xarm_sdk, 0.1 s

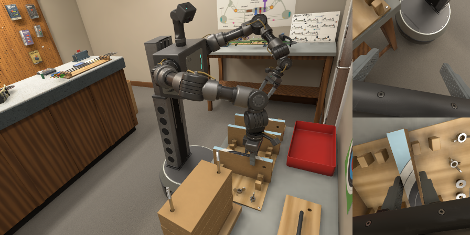R 591 -413 104, -1 0 -100, 0 -100 0, 30. L 500 217 125, -44 -30 -85, -57 82 0, 110. Base. Camera 761 -1162 785, -51 70 -50, 85 51 -14
right.set_servo_cartesian([591.4, -412.8, 103.8, 179.8, 0.3, 0.1])
right.set_gripper_position(229)
left.set_servo_cartesian([500.2, 216.6, 124.9, -180.0, -32.2, -145.5])
left.set_gripper_position(850)
base.move(0.0, 0.0, 0.0)

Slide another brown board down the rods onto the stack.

right.set_servo_cartesian([591.8, -413.2, 103.4, 180.3, 0.2, 0.1])
right.set_gripper_position(0)
left.set_servo_cartesian([500.5, 216.4, 124.7, -180.0, -32.2, -145.5])
base.move(0.0, 0.1, 0.0)
